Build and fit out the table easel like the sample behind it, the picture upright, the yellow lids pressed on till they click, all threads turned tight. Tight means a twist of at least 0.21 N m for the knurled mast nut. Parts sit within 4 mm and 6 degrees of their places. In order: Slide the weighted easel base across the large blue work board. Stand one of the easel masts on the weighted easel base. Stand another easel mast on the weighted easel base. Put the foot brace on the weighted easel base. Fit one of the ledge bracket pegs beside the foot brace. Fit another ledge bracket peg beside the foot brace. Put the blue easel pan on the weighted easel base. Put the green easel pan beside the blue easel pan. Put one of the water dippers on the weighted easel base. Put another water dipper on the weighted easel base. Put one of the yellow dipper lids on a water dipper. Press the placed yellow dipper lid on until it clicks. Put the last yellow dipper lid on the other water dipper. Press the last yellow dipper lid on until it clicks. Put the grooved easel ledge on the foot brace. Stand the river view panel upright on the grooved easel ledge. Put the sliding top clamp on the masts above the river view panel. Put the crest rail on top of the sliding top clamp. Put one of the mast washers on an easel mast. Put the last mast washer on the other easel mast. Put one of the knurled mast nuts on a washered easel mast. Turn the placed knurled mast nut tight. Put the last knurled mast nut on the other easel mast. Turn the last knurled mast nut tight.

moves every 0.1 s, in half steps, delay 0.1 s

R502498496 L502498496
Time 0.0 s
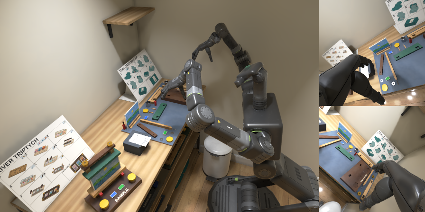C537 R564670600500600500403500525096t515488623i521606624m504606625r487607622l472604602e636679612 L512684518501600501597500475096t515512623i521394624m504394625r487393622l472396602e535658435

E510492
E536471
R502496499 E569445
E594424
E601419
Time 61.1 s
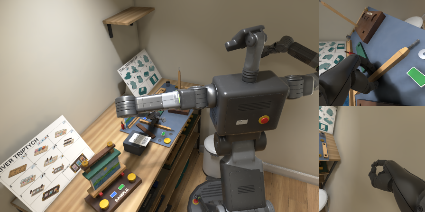C537 R655672589493596525472474592000t532578595i528610621m506540564r490538559l478537555e723659508 L477749536478597511454500411020t515471625i524435626m507435625r490460566l479460559e455651454

Lt500494500i500506500m500505500
Lt500494500i500506500m500505500
Lt500499500i500502500m500505500
Lt501494498i499503499m499502499
Lt501486495i498506498m499504497r500500497l500500498
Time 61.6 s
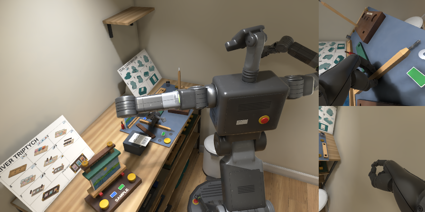C537 R655672589493596525472474592000t532578595i528610621m506540564r490538559l478537555e723659508 L477749536478597511454500411011t515467626i524441626m507441626r490460566l479460559e455651454

Lt502479492i498509497m499507496
Lt502479492i498510496m500509496r500500497l501500497
Lt502481493r500500497
Lr500500497l501499498
Lr500500497l500500498
hold
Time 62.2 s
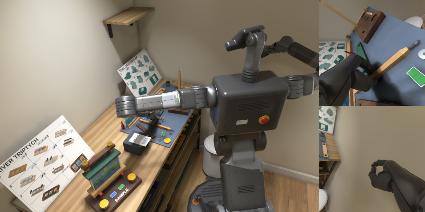C537 R655672589493596525472474592000t532578595i528610621m506540564r490538559l478537555e723659508 L477749536478597511454500411009t515464624i524441626m507440625r490460561l479460555e455651454

Lr500500497l500500498
L502494501
L506472507501498498500
L513448514502496496500r500499498l500499498
L534432537507490490500
L555430559509484484500
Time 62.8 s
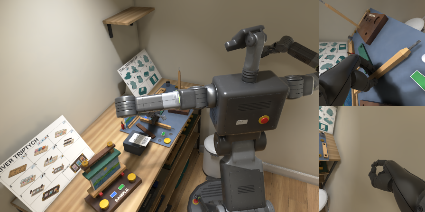C537 R655672589493597525472474592000t532578595i528610621m506540564r490538559l478537555e723659508 L478745537479597512455501411009t515464624i524441626m507440625r490460558l479460552e455650453

L571432578511478481500r499498499l500499499
L577440585511476479500
L580446587512474477500
L582448587513474475500
L579450584517470470500
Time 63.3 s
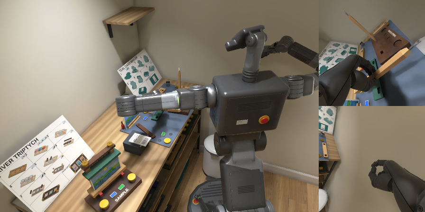C537 R655672589493597525472474592000t532578595i528610621m506540564r490538559l478537555e723659508 L495729555493598517473515405009t514464624i524441625m507440625r490458556l478458551e454654462

L576450581519466467500
L566456570520462463500
L554462556521462461500
L541470541523462462500
L530472530523462462500e509522534
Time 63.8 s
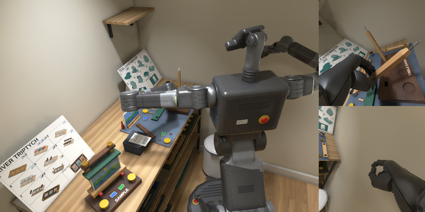C537 R655672589493597525472474592000t532578595i528610621m506540564r490538559l478537555e723659508 L514718574513593533508532406009t514464624i524441625m507440625r490458556l478458551e456661480

L521478522523462462500e510524528
L515482515523462462500e509526524
L509486508525462463500e511532520
L506488502525462463500
L503492499523462462500
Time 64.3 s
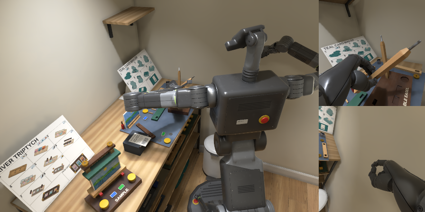C537 R655672589493597525472474592000t532578595i528610621m506540564r490538559l478537555e723658507 L520712580526578557548540422009t514464624i524441625m507440625r490458556l478458551e458668487

L503494499523462462500
L502496501525462463500
L503500499524464465500
L503504499520468467500
L504510500516472472500e525540528
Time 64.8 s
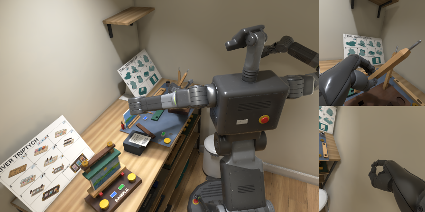C537 R655672589493597525472474592000t532578595i528610621m506540564r490538559l478537555e723658507 L520710581526555579581532451009t514464624i524441625m507440625r490458556l478458551e463679492

L502522501513480480500t504482493m499510495r500499500
L500532500507488488500
L500526500504494495500
L500510500501498498500
hold
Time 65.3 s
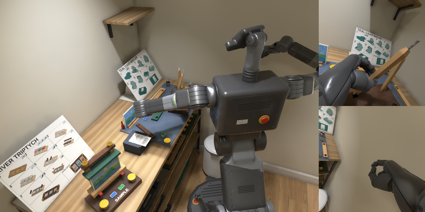C537 R655672589492597525472474592000t532578595i528610621m506540564r490538559l478537555e723659508 L521715582520543588592522468009t515465624i524441625m507441625r490457556l478458551e467687496

hold
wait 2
L499498497
L497498497
Lt502481494
hold
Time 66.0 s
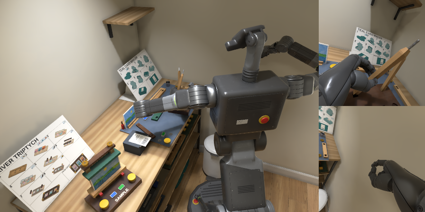C537 R655672589492597525472474592000t532578595i528610621m506540564r490538559l478537555e723659508 L521715582521543588592522468009t515465624i524441625m507441625r490457556l478458551e467687496

hold
L500510500504502502500
L498520499506506502500
L498522499e500514485
L498514499e504516486
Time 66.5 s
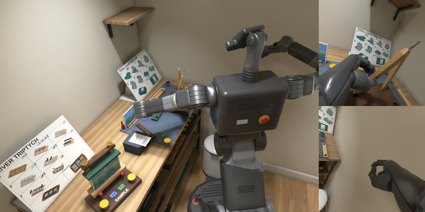C537 R655672589492597525472474592000t532578595i528610621m506540564r490538559l478537555e723659508 L520717582522542588591523466009t515465625i524441625m507441625r490457556l478458551e467687495

L504506500
L507502503
L506500502502500496500
L500500500503500493500e501508492
L485500494508500482500e492504473
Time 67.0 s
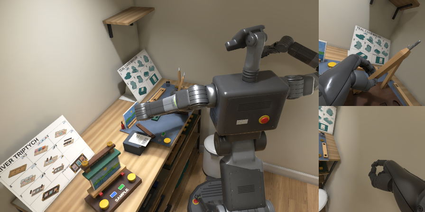C537 R655672589492597525472474592000t532578595i528610621m506540564r490538559l478537555e723659508 L521720582523541588591523466009t515465625i524441625m507441625r490457556l478458551e468690494

L474500489512500472500e491514446
L469502487512500468500t502481493i499509497m499508497e498534419
L469504487510500472500e513556403
L472506488509500478500e522556409
L476506490507500483500e524546428
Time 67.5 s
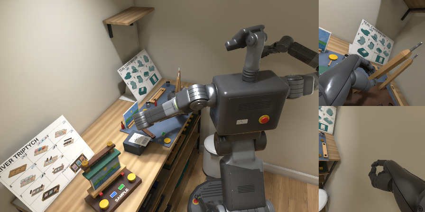C537 R655672589492597525472474592000t532578595i528610621m506540564r490538559l478537555e723659507 L516720580530529591594506467009t515465625i524441625m506440625r490457556l478458551e468697479

L483504495505500489500e517528455
hold
L497500501
hold
hold
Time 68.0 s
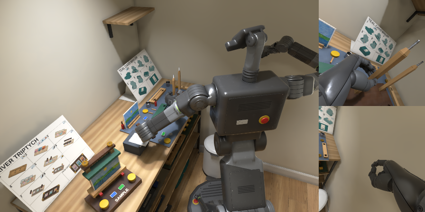C537 R655672589492597525472474592000t532578595i528610621m506540564r490538559l478537555e723659508 L513721579533523592594500466009t515465625i524441626m506441625r490457556l478458551e471703469

L498508499
L498516499e511514489
L498520499e516518487
L498516499e516518487
L500512500e513514490
L500508500e512514492
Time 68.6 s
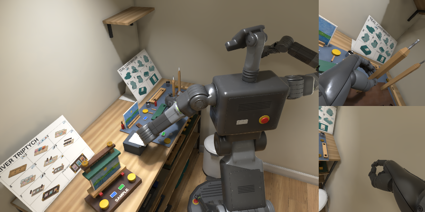C537 R655672589492596525472474592000t532578595i528610621m506540564r490538559l478537555e723659508 L513724579533523592594500467009t515465625i524441626m506441625r490457556l478458551e474706467

hold
hold
hold
Lt501490497i499505498m500504498
L498498499t501500500i500501500m500501500e508508492
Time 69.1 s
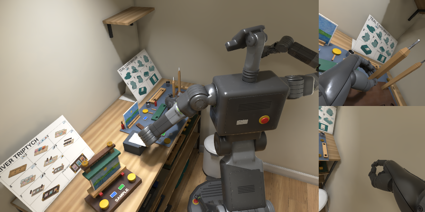C537 R655672589492596525472474592000t532578595i528610621m506540564r490538559l478537555e723659508 L513725579533523592594500467009t515465625i524441626m506441625r490457556l478458551e475708465

Lt500501500i500499500m500499500e509508493
L500498500t500501500i500498500m500498500
Lt500501500i500498500m500497500
Lt500502500i500497500m500497500
Lt500508500i500493500m500492500r500502503l500501503
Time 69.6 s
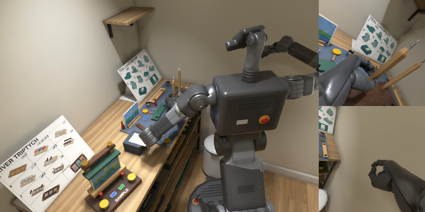C537 R655672589492596525472474592000t532578595i528610621m506540564r490538559l478537555e723659508 L513725579533523592594500467014t515467625i525438626m507438625r490457556l478458551e476709464

Lt500509500i499493500r500503504
Lr500502507l501502506
Lt500502499m500499500l500501503
Lr500500504l500500503
Lr500500502l500500502
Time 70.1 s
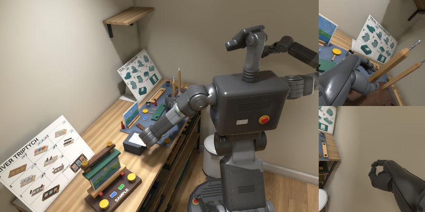C537 R655672589492597525472474592000t532578595i528610621m506540564r490538559l478537555e723659508 L513725579533523592594500467030t515476625i524431626m507431625r490460563l478460556e476709464

Lr500500502
hold
Lt500501500r500500501l501500501
L497492486t500504500i500496499m500496500e501500483
L497480462498500504500i500496500e501498457
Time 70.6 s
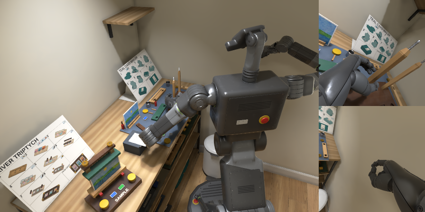C537 R655672589492597525472474592000t532578595i528610621m506540564r490538559l478537555e723659508 L513725579533523592594500467030t515476624i524431626m507431625r490460566l479460558e476709464

L520478439494502513500t500503500l500501501e517510440
L557482429490504524500e541528439
L581494454485510535500e543536477
L584504497482520542500e528530527
L577516539477528544500e509520569
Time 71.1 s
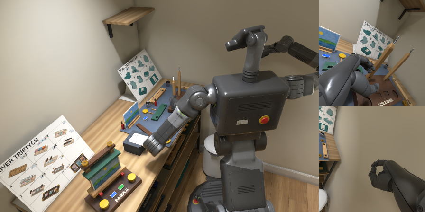C537 R655672589492596525472474592000t532578595i528610621m506540564r490538559l478537555e723659508 L524722565532536588591514461037t515479624i524427626m507427625r490460566l478461560e482712453

L564520564476532542500e501508590
L554520577475536539500e494496600
L548520586475538539500e493488608
L544520591475538539500e498480612
L542520594475538537500e502472616
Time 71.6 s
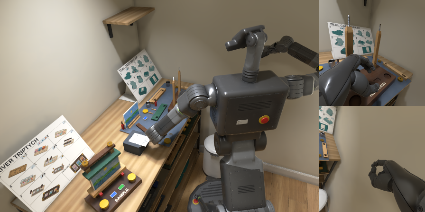C537 R655672589493597525472474592000t532578595i528610621m506540564r490538559l478537555e723659508 L540728582536565567567532433038t515479624i524427626m507427625r490460566l478461560e483715475

L540520593473538537500e509466617
L538522595473538537500e515460617
L536518594475538537500e523452614
L532516592477538538500e531446611
L531514590478540536500e537442607
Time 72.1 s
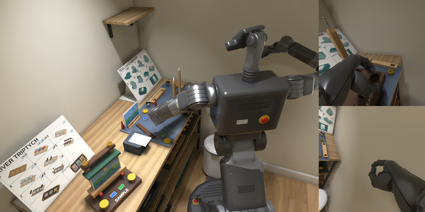C537 R655672590493597525472474592000t532578595i528610621m506540564r490538559l478537555e723659508 L550735604529587540530531410038t515479624i524427626m507427625r490460566l478461560e486706504

L530514587478540536500e545438602
L526508581479540534500
L521502579481542535500
L512500568483544534500
L504494561486544533500
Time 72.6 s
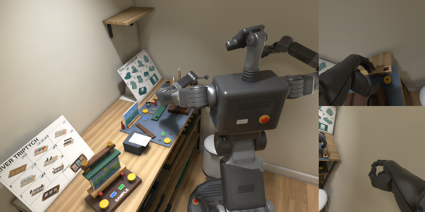C537 R655672590493597525472474592000t532578595i528610621m506540564r490538559l478537555e723659508 L556738625509598516488517402038t515479624i524427626m507427625r490460566l478461560e499691529

L500494550489542530500
L499498543491538527500
L500514530493530521500
L498526519496520514500
L497528507499510508500
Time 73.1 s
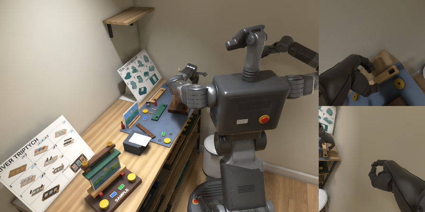C537 R655672590492597525472474592000t532578595i528610621m506540564r490538559l478537555e723659507 L557740636490599507456502410038t515479624i524427626m507427625r490460566l478461560e515680541

hold
hold
L499498497
hold
hold
hold
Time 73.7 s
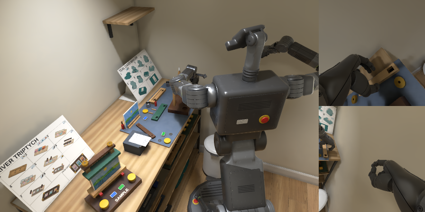C537 R655672590492597525472474592000t532578595i528610621m506540564r490538559l478537555e723659507 L556743637488599507454501411038t515479624i524427626m507427625r490460566l478461560e519681542

hold
L497498497
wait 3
L499508497
L499520497
L499526497498500499500
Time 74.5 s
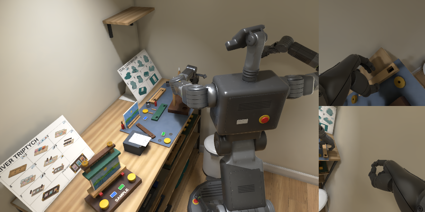C537 R655672590492597525472474592000t532578595i528610621m506540564r490538559l478537555e723659507 L556743637488599507454501411038t515479624i524427626m507427625r490460566l478461560e519681542

L499522497
L499516497
L499512497
hold
hold
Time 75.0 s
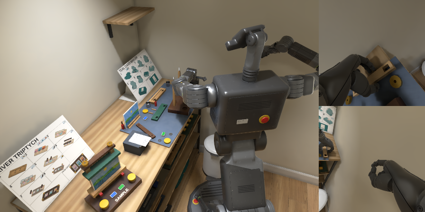C537 R655672590492597525472474592000t532578595i528610621m506540564r490538559l478537555e723659507 L556749637488599506454500411038t515479624i524427626m507427625r490460566l478461560e523683542

hold
Lt500497500i500504500m500503500
Lt500491500i500510500m500509500
Lt500493500i500507500m500506500
Lt500494499i500504499m500503499r500500499l500500499
Lt501488497i499506498m499504498r500500497l501500498
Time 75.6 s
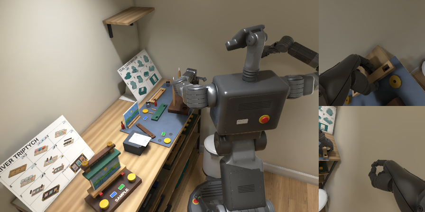C537 R655672590492597525472474592000t532578595i528610621m506540564r490538559l478537555e723659507 L556749637488599506454500411025t515473624i524434626m507433625r490460566l478461560e523683542

Lt502480494i498510497m499508497l501500497
Lm499508497r500500497
Lt502481495i499511497m500510497r500500497l501499497
Li499512497r500500497
Lt502482494r500500497l500499498
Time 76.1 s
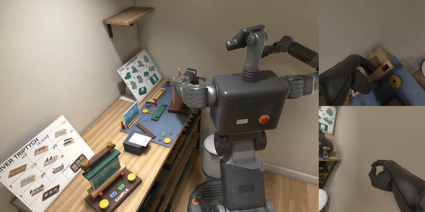C537 R655672590492597525472474592000t532578595i528610621m506540564r490538559l478537555e723659507 L556749637488599506454500411021t515470624i524435625m506434625r490460561l479460555e523683542

Lt502481494r500499497l500500498
hold
L497484497500502500500r500499498l500499498
L498456495500504500500
L499424487499510502500
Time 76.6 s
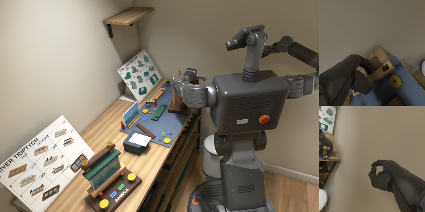C537 R655672590492597525472474592000t532578595i528610621m506540564r490538559l478537555e723659507 L556748636488599506453500412021t515471624i524435626m506435625r490459558l479459552e522683542

L500398474500518504500r500499499l500499499e439458500
L501384461500528504500e430450496
L501378452498536506500
L497380446495542507500r499499499
L488380441496548505500
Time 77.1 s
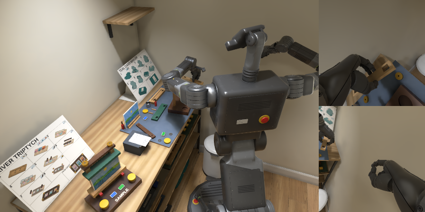C537 R655672589492597525472474592000t532578595i528610621m506540564r490538559l478537555e723659507 L556722629485599509435497424021t515471624i524435626m506435625r490458557l478458551e508673541

L475384437497552503500
L459392434497556501500
L443402434496558500500
L433414434496558498500
L425422435497560497500
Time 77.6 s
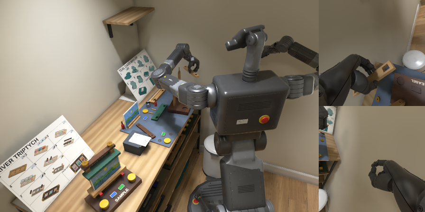C537 R655672590492597525472474592000t532578595i528610621m506540564r490538559l478537555e723659507 L548696614488598513409494460021t515471624i524435626m506435625r490457556l478458551e494664536

L418430437495560496500
L416436438495558496500e466472477
L415442440496556494500e471470481
L420452444496554494500
L428464450496548494500
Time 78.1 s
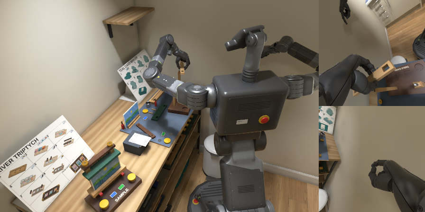C537 R655672590492597525472474592000t532578595i528610621m506540564r490538559l478537555e723659508 L528680599498599515400497508021t515471624i524435626m506435625r490457556l478458551e483658529

L443484460497538497500
L463508473496524498500
L480520485498514499500
hold
hold
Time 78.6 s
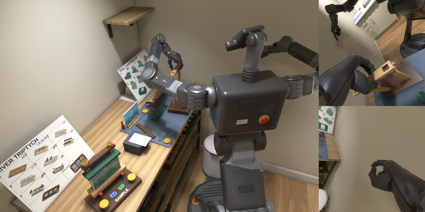C537 R655672590492597525472474592000t532578595i528610621m506540564r490538559l478537555e723659508 L518680592504599513405500532021t515471624i524435626m506435625r490457556l478458551e481657527

hold
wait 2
L500504500501500498500
L500510500503500497500
L498522499
L499530497
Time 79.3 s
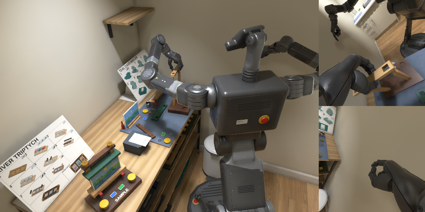C537 R655672590492597525472474592000t532578595i528610621m506540564r490538559l478537555e723659508 L518681592505599514405500532021t515471624i524435626m506435625r490457556l478458551e480658527

L499534497
L501532498
L499528497
L501524498
L499520497
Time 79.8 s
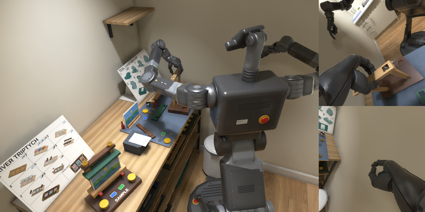C537 R655672590493597525472474592000t532578595i528610621m506540564r490538559l478537555e723659508 L518689592505599515405500532021t515471624i524435626m506435625r490457556l478458551e479662525

L499518497
L499522497
L501524498
L499516497
hold
